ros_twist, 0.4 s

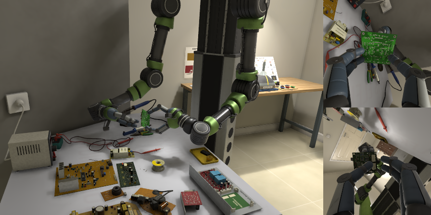R 410 -124 119, -37 90 -21, -68 -42 -60, 17, tips 0 -18 145, 12 16 146, -12 16 147. L 386 -45 145, 34 -92 -21, -44 -36 82, 54, tips 0 34 145, 12 -37 147, -12 -37 147. Base. Camera 1146 644 543, -73 -60 -31, -64 77 2

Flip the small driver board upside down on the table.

right_twist: {linear: {x: 0.012, y: -0.036, z: -0.034}, angular: {x: -0.45, y: -0.54, z: -0.03}}
right_gripper: {position: 0.018}
right_thumb: {thumb_x: 0.000, thumb_y: 0.000, thumb_z: 0.000}
right_index: {index_x: 0.000, index_y: 0.000, index_z: 0.000}
right_middle: {middle_x: 0.000, middle_y: 0.000, middle_z: 0.000}
left_twist: {linear: {x: -0.019, y: -0.017, z: -0.044}, angular: {x: 0.63, y: 0.05, z: -0.31}}
left_gripper: {position: 0.039}
left_thumb: {thumb_x: 0.000, thumb_y: 0.000, thumb_z: 0.000}
left_index: {index_x: 0.000, index_y: 0.000, index_z: 0.000}
left_middle: {middle_x: 0.000, middle_y: 0.000, middle_z: 0.000}
cmd_vel: {linear: {x: 0.000, y: 0.000}, angular: {z: 0.000}}
